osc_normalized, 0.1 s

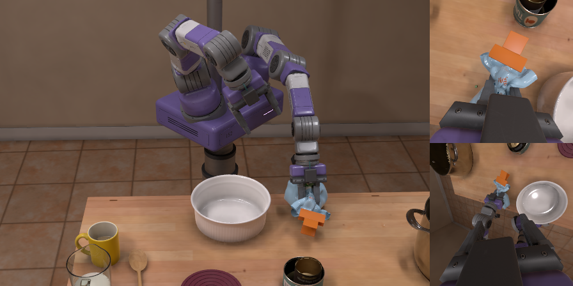R 497 -386 363, 25 38 -89, -41 -79 -45, 80. L 599 -278 68, 38 -32 -87, -68 -73 -3, 27. Camera 1342 -1452 1159, -58 61 -54, 73 69 0

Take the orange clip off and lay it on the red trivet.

[-0.003, 0.001, 0.002, 0.021, -0.004, 0.019, -0.71, -0.016, -0.002, 0.129, -0.031, -0.006, -0.056, 0.63]
